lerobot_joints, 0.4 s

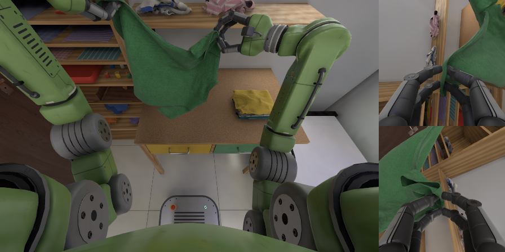R joints 14 -11 96 61 91 -102 27, 575 -95 1301, 66 72 -19, 42 -15 89, 0, tips 19 -9 145, 18 6 143, -18 5 143, -18 -5 143. L joints 19 20 95 56 94 -141 63, 553 198 1386, 83 -35 -44, -49 -6 -87, 0, tips 19 9 146, 18 -6 145, -18 -8 147, -18 7 144. Torso joints 669. Base. Head 0 57. Camera 103 0 1502, 54 0 -84, 0 -100 0
{"right_j1.pos": 13.7, "right_j2.pos": -10.5, "right_j3.pos": 96.4, "right_j4.pos": 61.2, "right_j5.pos": 91.4, "right_j6.pos": -101.8, "right_j7.pos": 27.5, "right_grip.pos": 0, "right_thumb_x.pos": 18.6, "right_thumb_y.pos": -8.7, "right_thumb_z.pos": 144.7, "right_index_x.pos": 18.4, "right_index_y.pos": 6.0, "right_index_z.pos": 142.8, "right_middle_x.pos": -18.4, "right_middle_y.pos": 5.0, "right_middle_z.pos": 142.6, "right_ring_x.pos": -18.4, "right_ring_y.pos": -4.8, "right_ring_z.pos": 142.6, "left_j1.pos": 18.6, "left_j2.pos": 20.3, "left_j3.pos": 95.0, "left_j4.pos": 56.0, "left_j5.pos": 93.9, "left_j6.pos": -141.2, "left_j7.pos": 63.0, "left_grip.pos": 0, "left_thumb_x.pos": 18.7, "left_thumb_y.pos": 9.3, "left_thumb_z.pos": 145.6, "left_index_x.pos": 18.4, "left_index_y.pos": -6.0, "left_index_z.pos": 145.2, "left_middle_x.pos": -18.4, "left_middle_y.pos": -8.3, "left_middle_z.pos": 146.5, "left_ring_x.pos": -18.4, "left_ring_y.pos": 6.6, "left_ring_z.pos": 144.5, "t1.pos": 669.4, "forward.pos": 0.0, "left.pos": 0.0, "turn_left.pos": 0.0, "pan.pos": 0.0, "tilt.pos": 57.3}

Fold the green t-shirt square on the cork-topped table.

{"right_j1.pos": 14.2, "right_j2.pos": -5.6, "right_j3.pos": 96.7, "right_j4.pos": 64.5, "right_j5.pos": 96.7, "right_j6.pos": -113.6, "right_j7.pos": 39.3, "right_grip.pos": 0, "right_thumb_x.pos": 18.5, "right_thumb_y.pos": 11.9, "right_thumb_z.pos": 133.2, "right_index_x.pos": 18.4, "right_index_y.pos": -21.1, "right_index_z.pos": 126.1, "right_middle_x.pos": -18.4, "right_middle_y.pos": -20.1, "right_middle_z.pos": 127.2, "right_ring_x.pos": -18.4, "right_ring_y.pos": 21.1, "right_ring_z.pos": 126.5, "left_j1.pos": 26.4, "left_j2.pos": 11.0, "left_j3.pos": 96.8, "left_j4.pos": 63.0, "left_j5.pos": 107.9, "left_j6.pos": -145.5, "left_j7.pos": 65.8, "left_grip.pos": 0, "left_thumb_x.pos": 18.6, "left_thumb_y.pos": -13.5, "left_thumb_z.pos": 132.6, "left_index_x.pos": 18.4, "left_index_y.pos": 26.5, "left_index_z.pos": 123.5, "left_middle_x.pos": -18.4, "left_middle_y.pos": 26.7, "left_middle_z.pos": 123.5, "left_ring_x.pos": -18.4, "left_ring_y.pos": -24.6, "left_ring_z.pos": 124.2, "t1.pos": 669.4, "forward.pos": 0.0, "left.pos": 0.0, "turn_left.pos": 0.0, "pan.pos": 0.0, "tilt.pos": 57.2}
